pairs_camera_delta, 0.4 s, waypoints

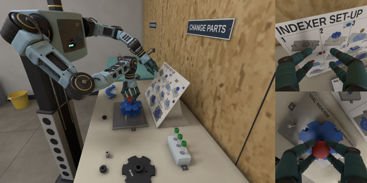R -42 42 857, 1 90 44, 81 25 -53, 22, tips 19 -20 130, 19 19 130, -19 18 130, -19 -19 130. L 120 -146 977, 65 73 23, -17 43 -89, 39, tips 19 27 131, 19 -28 131, -19 -27 131, -19 28 131. Base. Camera 1378, -1 -90 -44

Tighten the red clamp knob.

R: position x=+0 y=+0 z=+0 rotation rx=+0.0 ry=+3.3 rz=+1.6 grip=-14 thumb thumb_x=-1 thumb_y=+13 thumb_z=-4 index index_x=+0 index_y=-19 index_z=-8 middle middle_x=+0 middle_y=-21 middle_z=-9 ring ring_x=+0 ring_y=+20 ring_z=-9 | L: position x=+0 y=+0 z=+0 rotation rx=+0.4 ry=+0.3 rz=+0.3 grip=-1 thumb thumb_x=+0 thumb_y=+0 thumb_z=+0 index index_x=+0 index_y=-1 index_z=+0 middle middle_x=+0 middle_y=+0 middle_z=+1 ring ring_x=+0 ring_y=+0 ring_z=+0 | base forward=+0 left=+1 turn_left=+0.0
